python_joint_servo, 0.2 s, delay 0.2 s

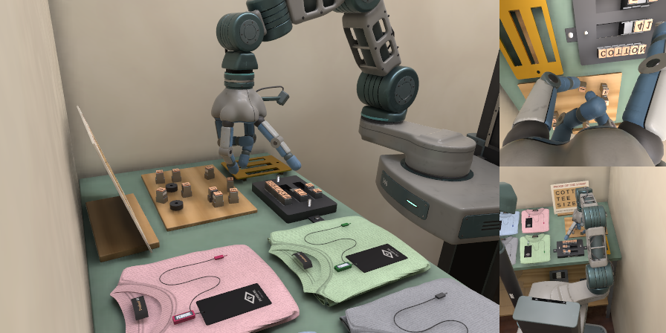R joints 66 -83 27 88 -4 64 -32, 533 -9 70, 0 4 -100, 60 80 3, 21, tips 0 -20 157, 126 0 136, 0 20 158, 23 0 98. Torso joints 542. Base. Camera 650 701 353, -18 -91 -37, -98 19 2
arm.servo_j([1.145, -1.450, 0.469, 1.543, -0.076, 1.116, -0.559])
arm.gripper.move(0.021)
arm.move_thumb(0.000, -0.020, 0.157)
arm.move_index(0.126, 0.000, 0.136)
arm.move_middle(0.000, 0.020, 0.158)
arm.move_ring(0.023, 0.000, 0.098)
torso.move(0.542)
base.move(0.000, 0.000, 0.000)

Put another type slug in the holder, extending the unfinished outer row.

arm.servo_j([0.930, -1.090, 0.758, 1.077, -0.043, 1.299, -1.189])
arm.gripper.move(0.020)
torso.move(0.543)
